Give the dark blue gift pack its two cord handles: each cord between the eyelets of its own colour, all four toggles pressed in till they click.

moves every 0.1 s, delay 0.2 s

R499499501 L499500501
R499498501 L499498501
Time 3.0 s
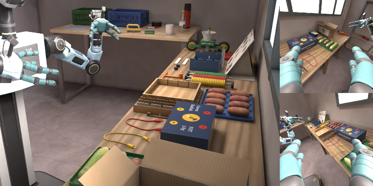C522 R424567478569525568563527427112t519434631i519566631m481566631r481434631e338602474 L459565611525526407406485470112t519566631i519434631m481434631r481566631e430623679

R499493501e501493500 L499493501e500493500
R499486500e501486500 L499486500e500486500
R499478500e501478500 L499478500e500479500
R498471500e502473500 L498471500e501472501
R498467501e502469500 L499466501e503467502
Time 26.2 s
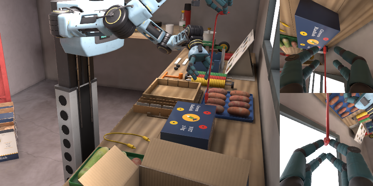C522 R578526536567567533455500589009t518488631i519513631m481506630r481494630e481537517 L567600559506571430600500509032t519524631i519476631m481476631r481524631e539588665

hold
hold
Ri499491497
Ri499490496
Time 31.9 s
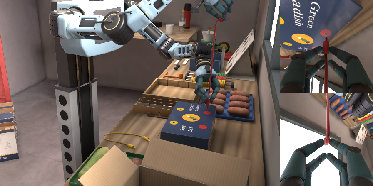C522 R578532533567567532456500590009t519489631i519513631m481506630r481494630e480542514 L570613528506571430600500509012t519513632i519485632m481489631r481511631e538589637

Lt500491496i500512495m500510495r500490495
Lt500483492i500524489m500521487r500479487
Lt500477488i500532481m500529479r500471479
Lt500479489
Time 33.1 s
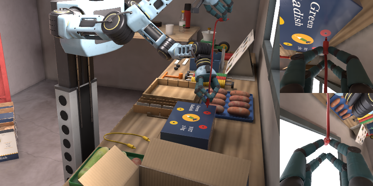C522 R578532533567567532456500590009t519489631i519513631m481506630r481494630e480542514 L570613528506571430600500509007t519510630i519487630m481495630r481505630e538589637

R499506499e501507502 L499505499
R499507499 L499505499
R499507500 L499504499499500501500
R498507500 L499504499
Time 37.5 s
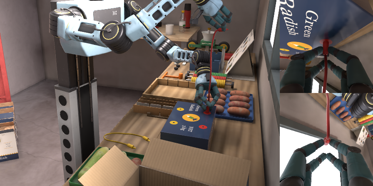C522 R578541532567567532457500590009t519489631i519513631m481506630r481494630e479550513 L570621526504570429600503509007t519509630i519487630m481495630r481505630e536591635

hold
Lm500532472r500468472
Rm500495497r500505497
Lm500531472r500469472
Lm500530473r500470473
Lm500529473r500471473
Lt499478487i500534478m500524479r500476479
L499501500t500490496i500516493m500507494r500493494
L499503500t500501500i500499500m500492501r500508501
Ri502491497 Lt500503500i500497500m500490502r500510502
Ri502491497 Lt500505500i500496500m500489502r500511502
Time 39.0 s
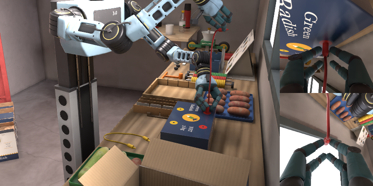C522 R578541532567567532457500590009t519489631i519513632m481506630r481494630e479550513 L570622526504570428600503509018t519516630i519481631m481483629r481517629e535591635

Ri502491497 Li500502500m500499501r500501501
Ri502491497 Lm500501501r500499501
Ri502491497 L499495499
Ri502491497 L499489496
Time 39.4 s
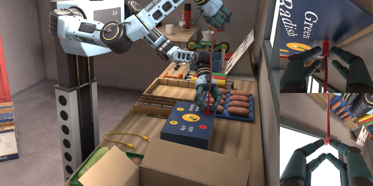C522 R578541532567567532457500590009t519489631i519513632m481506630r481494630e479550513 L570622526505570428600503509021t519518631i519481631m481479630r481521630e535591635

Ri502491497 L499485491m500501500r500499500
Ri502491497 L499483486501500499500
Ri502491497 L499485484501500498500m500501500r500499500
Ri502491497 L499487485501500498500
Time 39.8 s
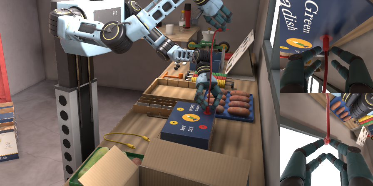C522 R578541532567567532457500590009t519489631i519513632m481506630r481494630e479550513 L570619524504570428600503509021t519518631i519481631m481480631r481520631e536590634

Ri502491497 L499491489501500498500m500501500r500499500
Ri502491497 Lm500501500r500499500
Ri502491497 L499497498
Ri502491497 Lt500497500i500504500m500503500r500497500
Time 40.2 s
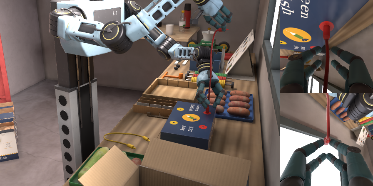C522 R578541532567567532457500590009t519489631i519513632m481506630r481494630e479550513 L570616520506571429600501509021t519518631i519481631m481481631r481519631e537587629

Ri502491497 Lt500495500i500505500m500505500r500495500
Ri502491497 Li500505500
Ri502491497 Lt500495500i500505500m500505500r500495500
Ri502491497 Lt500495500i500505500m500505500r500495500
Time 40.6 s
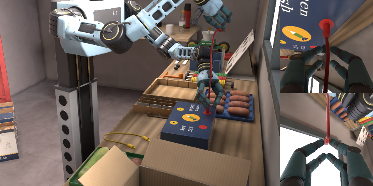C522 R578541532567567532457500590009t519489631i519513632m481506630r481494630e479550513 L570615519506571430600500509015t519515631i519485631m481484631r481516631e537586628

Ri502491497 Lt500495500i500505500m500505500r500495500
Ri502491497 Lt500495500i500505500m500505500r500495500
Ri502491497 Lt500495500i500505500m500505500r500495500
Rt499506497i502491497 Lt500495500i500505500m500505500r500495500
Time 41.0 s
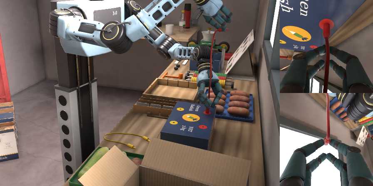C522 R578541532567567532457500590009t519489631i519513632m481506630r481494630e479550513 L570615519506571430600500509004t519510631i519490631m481489631r481511631e537586628

Ri502491497 Li500504500m500505500r500495500
Ri502491497 Lt500494497i500510496m500509496r500491496
Ri502491497 Lt500495498i500508497m500506497r500494497
Ri502490496 Li500507497
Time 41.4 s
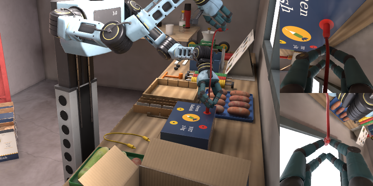C522 R578541532567567532457500590009t518489630i519514632m481506630r481494630e479550513 L570615519506571430600500509000t519506632i519493632m481493632r481507632e537586628

Ri502490496 Lm500505498r500495498
Ri502490496 Lt500496498
Ri502490496 Li500506497
Ri502491497 Lt500497498
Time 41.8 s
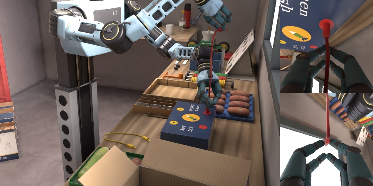C522 R578541532567567532457500590009t518489630i519513632m481506630r481494630e479550513 L570615519506571430600500509000t519505631i519493632m481494631r481506631e537586628

R497501498i502491497
R493506493500499500500i502491497 Lm500505498r500495498
R487513485i502490496 Li500505498
R479521474499498501500t501505498i502490496 L497498500500501500500t500497499
R473529464499497501500i502490496 L496497499
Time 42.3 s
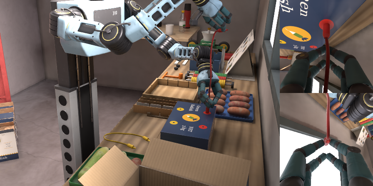C522 R577542531567567533456500590009t518489630i519513632m481506630r481494630e478550512 L570615519506571430600500509000t519506631i519494631m481494631r481506631e537586628

R468534458499496501500i502490496 L495496498500502500500
R466537454499496501500t500507498i502489496m500493497r500507497 L495496498m500504498r500496498
R464539454499495502500t500508497i502487495m500491496r500509496 L495496498500502500500t500489494i500516491m500516491r500484491
R464539454499495502500t500509496i502485494m500489495r500511495 L495495499500502500500t500479488i500530479m500530480r500470480
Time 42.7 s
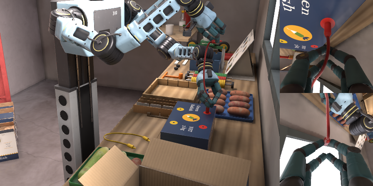C522 R568552520565568534454500589009t519489630i519513632m481506630r481494630e471558505 L569615519505571429600500507000t519506631i519494631m481494631r481506631e537586628

R465540454499496502500t500510496i502483493m500488494r500512494 L494495499500502500500t500473481i500539468m500538469r500462469
R467542456499496502500t500511495i502482492m500486493r500514493e471521489 L494495499500503500500t500474482
R471546459499496502500t500508497i502486494m500491496r500509496 L494495499
R477551466t500507498i502488496m500493497r500507497 L494495499500503500500t500475483
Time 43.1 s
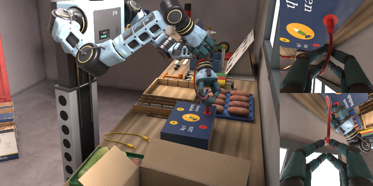C522 R557565504563569537449500586008t518489630i519513632m481506630r481494630e460566499 L567613518503571429600500505000t519504630i519495631m481495630r481505630e537586628

R486556476499498501500t500506498i502490496m500494498r500506498 L494495499t500474483
R495558488499498501500t500505498i502491497m500495498r500505498 L494495499500503500500
R504558498i502491497 L494495499
R511557505t500506498i502490496m500494497r500506497 L495495499499503500500
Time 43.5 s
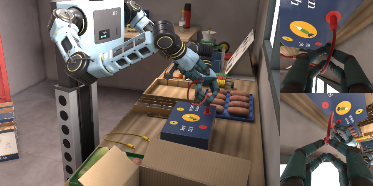C522 R550581493560570539446500584008t518489631i519513632m481506630r481494630e451573497 L566612517502571430600500502000t519504629i519495631m481495630r481505630e537585627

R515555510t500507497i502488495m500492496r500508496 L495495499
R516553512t500509497i502486494m500490495r500510495 L496496500500502500500
R515551512t500510496i502484493m500488494r500512494 L496496500
R512547511t500511495i501483492m500487493r500513493 L496497500500501500500
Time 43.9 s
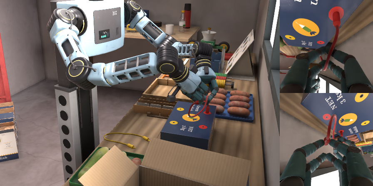C522 R554600494559570539445500584008t518489631i519513632m481506630r481494630e451578500 L564611517500571429600500500000t519504629i519495631m481495630r481505630e537585626

R509541509t500511495i501481491m500485493r500515493
R507535507i501481491
R505528505i501481491
R503520504i501481491
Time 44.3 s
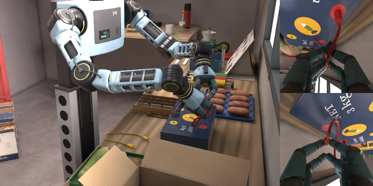C522 R558616497559570539445500584007t518489630i519513631m481505630r481495630e454582504 L563610516499571429600500499000t519504629i519495631m481495630r481505630e537585626

R501512502t500508497i501486494m500490495r500510495
Rt500505499i501491497m500495498r500505498
Rt500505498i501491496
Ri501491497
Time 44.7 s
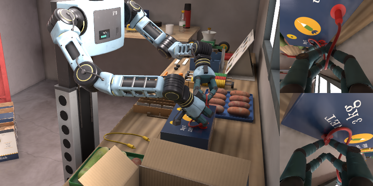C522 R559622498560570539445500584008t518489631i519513632m481506630r481494630e455584506 L563610516499571429600500499000t519504629i519495631m481495630r481505630e537585626

Ri501491496
Ri501491496
Ri501491496
R499498502i501491496
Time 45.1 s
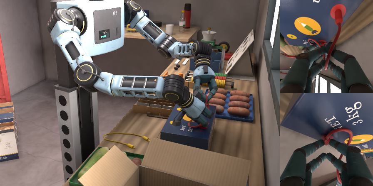C522 R559622498560570539445500584008t518489631i519513632m481506630r481494630e455584506 L563610516499571429600500499000t519504629i519495631m481495630r481505630e537585626

Ri501490497 L500499502
Ri501490497
R499499502i501490497
Ri501490496
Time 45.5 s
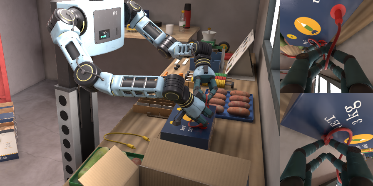C522 R559622498560570539446500584008t518489631i519513631m481506630r481494630e455584506 L563610516499571429600500499000t519504629i519495631m481495630r481505630e537585626

hold
hold
Rt500503499i501494498m500497498r500503498
Rt500501500i500499500m500499500r500501500
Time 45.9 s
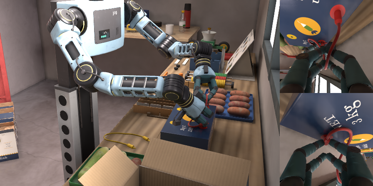C522 R559622498560570539446500584008t518489631i519513632m481506630r481494630e455584506 L563610516499571429600500499000t519504629i519495631m481495630r481505630e537585626

Rt500498500i500502500m500502500r500498500
Rt500496500i500504500m500504500r500496500
Rt500492500i500508500m500511500r500489500
Rt500491500i500508499m500512500r500488500
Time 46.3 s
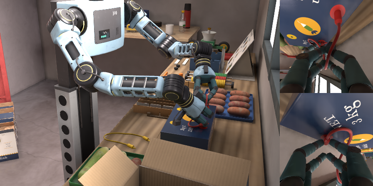C522 R559622498560570539446500584011t518487631i519515632m481508631r481492631e455584506 L563610516499571429600500499000t519504629i519495631m481495630r481505630e537585626

Rt500495500i500505499
Rm500506500r500494500
hold
Ri500499500
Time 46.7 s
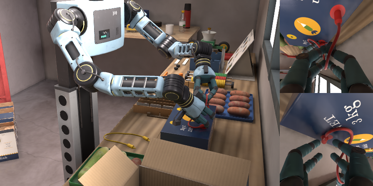C522 R559622498560570539446500584026t518479631i519521631m481519631r481482631e455584506 L563610516499571429600500499000t519504629i519495631m481495630r481505630e537585626

hold
hold
hold
hold
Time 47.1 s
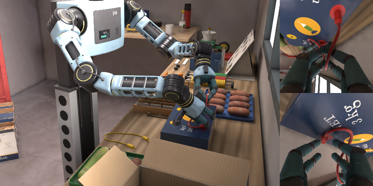C522 R559622498560570539446500584026t518479631i519521631m481520631r481480631e455584506 L563610516499571429600500499000t519504629i519495631m481495630r481505630e537585626

R498498500t500496500i500504500m500504500r500496500
R494495498
R489490494 L498497500
R483486491 L497494497
